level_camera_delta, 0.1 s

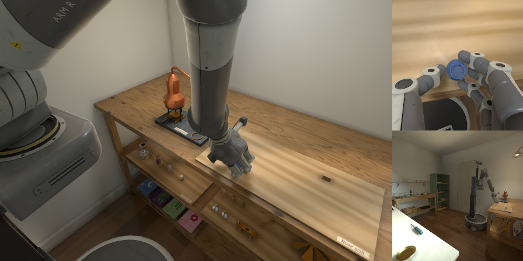R 129 522 504, 37 89 26, 63 -3 -78, 38, tips 0 -33 176, 30 9 179, 0 28 178, -30 11 178. Camera 572, -1 60 80, 100 1 0

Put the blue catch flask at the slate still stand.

R500500500500500500498t500502499i500497498m500500500r500496500
